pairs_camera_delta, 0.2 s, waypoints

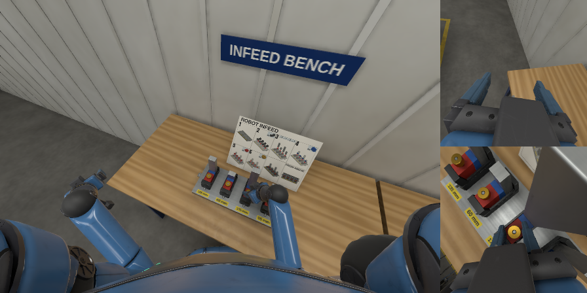R 141 222 793, -30 21 93, 80 -47 37, 35. L -517 137 632, -56 -9 82, 68 -61 40, 94. Base. Camera 851, 0 -61 -79

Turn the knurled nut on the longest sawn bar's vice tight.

R: position x=+0 y=+0 z=+0 rotation rx=+0.0 ry=-4.8 rz=-6.4 grip=-35 | L: position x=+0 y=+0 z=+0 | base forward=+0 left=+0 turn_left=+0.0
